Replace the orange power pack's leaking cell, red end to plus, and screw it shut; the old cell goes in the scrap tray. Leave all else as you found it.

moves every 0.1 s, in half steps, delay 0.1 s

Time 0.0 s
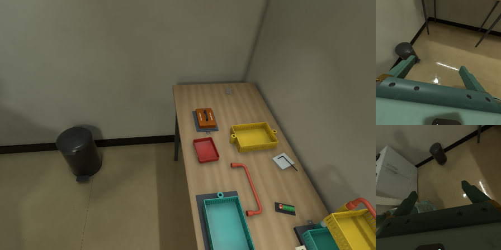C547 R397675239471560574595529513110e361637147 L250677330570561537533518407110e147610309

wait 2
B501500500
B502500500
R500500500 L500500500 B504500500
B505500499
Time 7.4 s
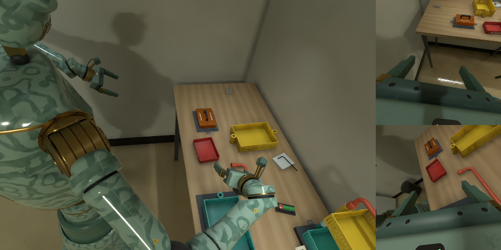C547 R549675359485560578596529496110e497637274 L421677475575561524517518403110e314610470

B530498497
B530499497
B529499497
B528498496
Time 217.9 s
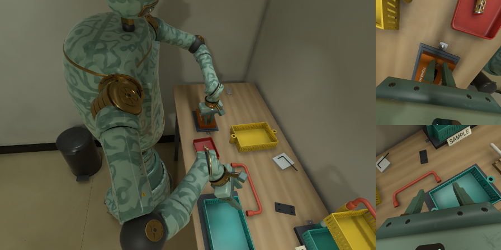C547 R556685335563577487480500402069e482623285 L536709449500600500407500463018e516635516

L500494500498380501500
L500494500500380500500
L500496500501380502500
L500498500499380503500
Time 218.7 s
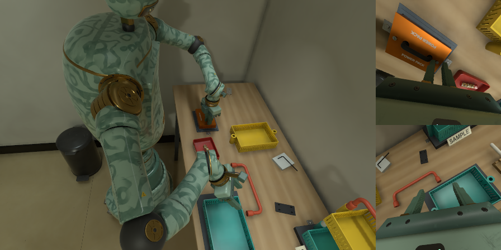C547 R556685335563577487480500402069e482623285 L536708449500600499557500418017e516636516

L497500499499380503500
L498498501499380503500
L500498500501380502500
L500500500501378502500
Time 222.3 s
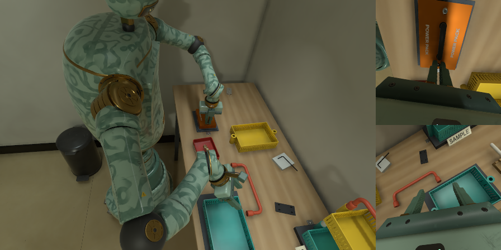C547 R556685335563577487480500402069e482623285 L536710450500600500599500490008e515636516

L498502501500620500500
L498502501501620497500
L498502501501622497500
L501502502501622497500
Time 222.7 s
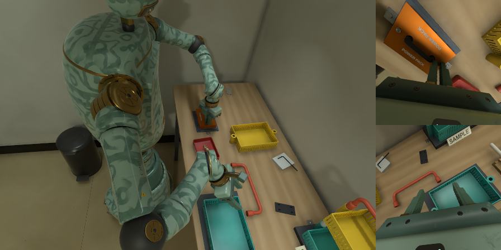C547 R555685335563577487480500402069e482623285 L535710449500600500554500416008e516635516

L503502501501622497500
L501502502501618497500
L500502500499618498500
L500502500499622498500
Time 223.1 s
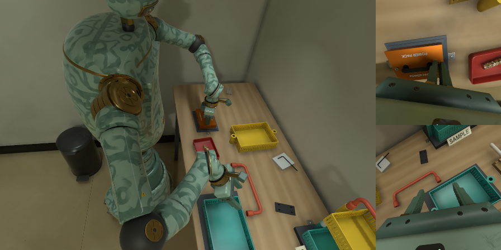C547 R555685335563577487480500402069e482623285 L535710450500600500468500405007e517635516

L503502501501624497500
L502502499499622498500
L502502499500620500500
L500502500501612497500
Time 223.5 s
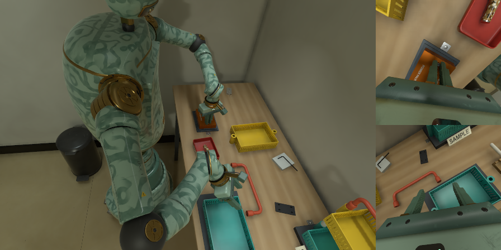C547 R556685335563577487480500402069e482623285 L536710450500600500406500467007e517634516

L500502500499570498500
L501502502500526500500
hold
hold
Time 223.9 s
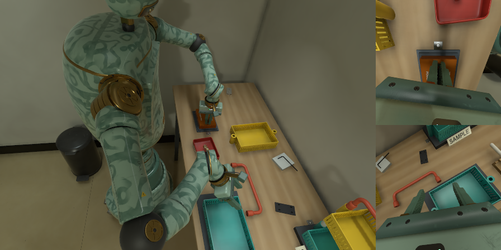C547 R555685335563577487480500402069e482623285 L536710449500600500400500509007e517633516

L501502502500498500510
hold
L500502500
hold
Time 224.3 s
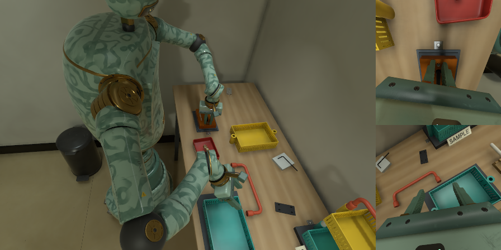C547 R556685335563577487480500402069e482623285 L536710450500600500400500509017e517633516

L499498498500492500500
L499496498500450500500
L500492496500406500500
L500490496501386502500
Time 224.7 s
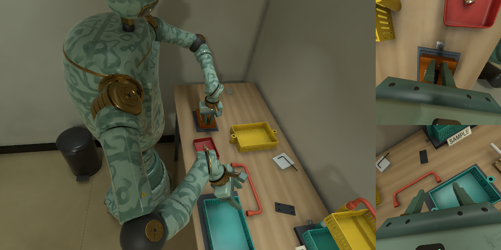C547 R556685335563577487480500402069e482623285 L536710449500600500401500483017e517633515

L499492498499382503500
L500494500498380501500
L500494500500380500500
L500496500501380502500
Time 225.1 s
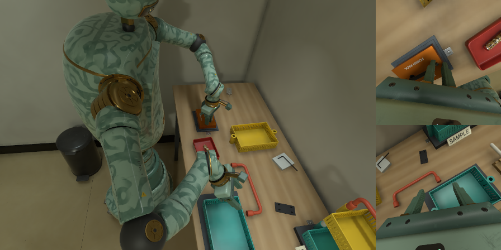C547 R556685335563577487480500402069e482623285 L536708449500600500451500413017e517633515

L499498498499380503500
L498500501498380501500
L498500501500380500500
L500500500499380503500
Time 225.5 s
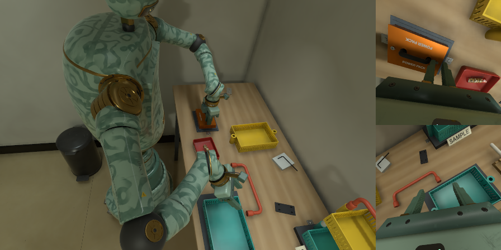C547 R556685335563577487480500402069e482623285 L536708449501600500537500407017e517633516

L500500500499380503500
L498500501499382503500
L498498501501382502500
L500498500501378502500
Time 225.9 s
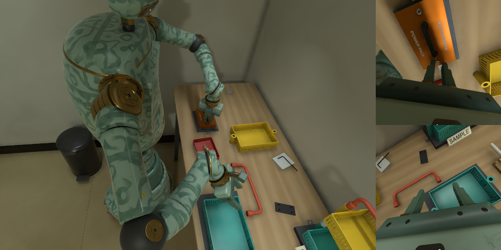C547 R556685335563577487480500402069e482623285 L536708449500600500596500472017e517634516

L500500500498382501500
L498500501498382501500
L498500501499380503500
L500500500499380503500
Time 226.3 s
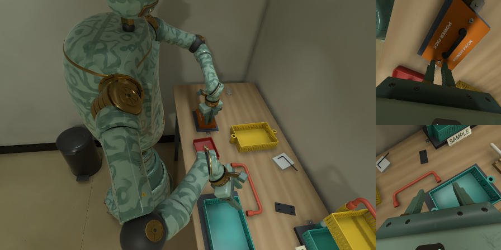C547 R556685335563577487480500402069e482623285 L536708449500600500582500557017e517634516

L500498500501380502500e496508500
L500498500501382502500
L497500499498382501500
L500500500498380501500
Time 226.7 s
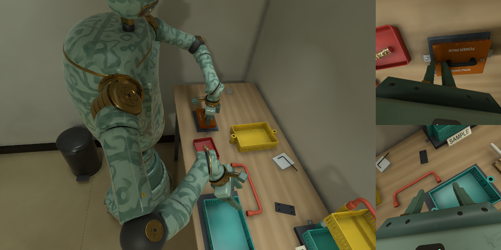C547 R556685335563577487480500402069e482623285 L536708449500600500507500600017e516636515

L501500502499380503500
L500500504499378503500
L498502505500390500500
L497508504500430500500
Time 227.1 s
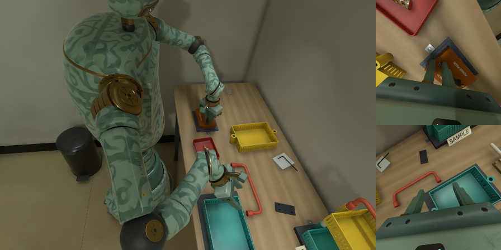C547 R556685335563577487480500402069e482623285 L536708449500600500427500568017e515636516

L498514501
L500510500500496500500
L500504500500500500483
hold
